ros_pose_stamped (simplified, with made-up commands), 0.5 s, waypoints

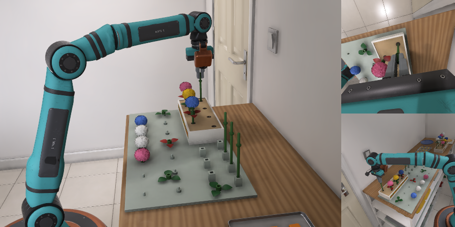R 720 334 179, 0 0 -100, 100 6 0, 7. Camera 572 -1054 595, 1 92 -39, 100 -3 -7
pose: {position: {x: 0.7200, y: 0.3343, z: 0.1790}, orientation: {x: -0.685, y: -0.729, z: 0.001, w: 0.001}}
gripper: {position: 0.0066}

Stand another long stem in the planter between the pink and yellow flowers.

pose: {position: {x: 0.7193, y: 0.3343, z: 0.1924}, orientation: {x: -0.685, y: -0.729, z: 0.002, w: 0.001}}
gripper: {position: 0.0296}
